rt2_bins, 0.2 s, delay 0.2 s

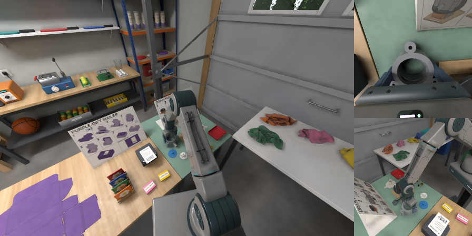R 604 79 36, 0 0 -100, 47 -88 0, 95. Base. Camera 5 135 822, 72 -13 -68, -18 -98 0

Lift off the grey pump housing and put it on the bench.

0 128 128 128 128 128 128 0 128 128 128
